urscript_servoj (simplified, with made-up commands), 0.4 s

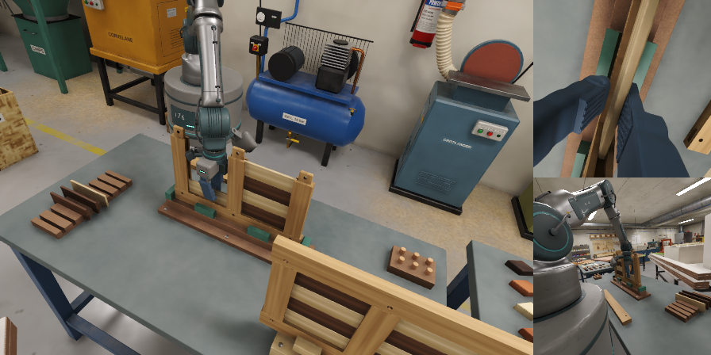R joints -36 51 91 1 38 -52, 521 356 888, -1 0 -100, -100 4 1, 14. Torso joints 255. Base. Camera 1137 716 1535, -74 -24 -63, -39 92 10
servoj([-0.6250, 0.8848, 1.5858, 0.0097, 0.6698, -0.9154])
rq_move(216)
set_torso([0.255])
set_base([0.000, 0.000, 0.0000])

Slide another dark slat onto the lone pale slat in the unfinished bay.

servoj([-0.6276, 0.8435, 1.5941, 0.0080, 0.7027, -0.9116])
set_base([0.000, 0.000, -0.0002])
